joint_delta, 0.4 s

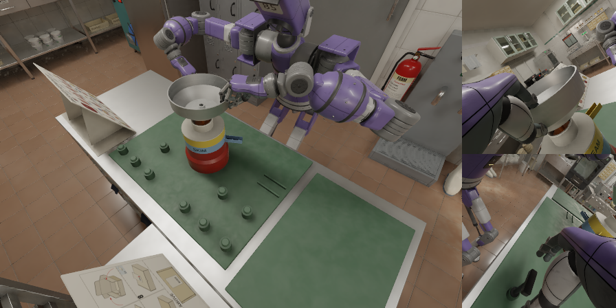R joints 117 95 -79 115 129 -83 -69, 340 -326 989, 0 1 -100, 1 100 1, 82, tips 15 -2 125, 24 95 126, 6 95 125, -10 40 66. L joints 122 59 -67 120 98 -41 5, 485 45 1156, 27 -47 -84, -42 73 -54, 0, tips 14 -38 124, 23 -50 125, 6 -53 125, -10 -43 56. Torso joints 378. Base. Camera 892 434 1585, -46 -44 -77, -66 75 -4

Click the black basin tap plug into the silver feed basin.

R500501500500500500500499t500500500i500500500m500500500r500500500 L492505499507495510499500t505479492i498507498m500510494r500500500 B500500500
